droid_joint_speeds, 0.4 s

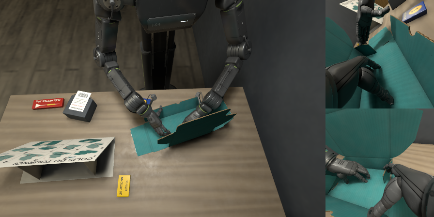R joints -7 20 -18 106 45 -53 30, 403 -72 76, -17 70 -69, 98 5 -19, 81, tips 13 -31 89, 21 109 91, 2 110 91, -11 111 87, -26 105 70. L joints 23 30 -57 90 52 -45 -28, 423 52 12, 1 -1 -100, -40 92 -2, 80, tips 12 6 104, 17 -82 106, 3 -91 104, -10 -86 102, -24 -85 87. Torso joints 852. Base. Camera 675 -186 829, -41 13 -90, 23 97 4

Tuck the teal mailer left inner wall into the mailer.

[-0.02, 0.00, 0.00, 0.00, 0.00, 0.02, -0.01, 0.00, 0.000, 0.000, 0.000, -0.007, 0.002, -0.004, 0.003, 0.003, -0.003, 0.000, 0.000, 0.000, 0.000, 0.000, 0.000, 0.01, 0.05, 0.03, 0.17, -0.06, -0.11, 0.14, 0.21, 0.001, 0.023, -0.002, -0.001, -0.011, -0.003, 0.000, -0.005, 0.000, 0.000, 0.000, 0.000, 0.000, -0.002, 0.000, 0.000, 0.000, 0.000, 0.000]
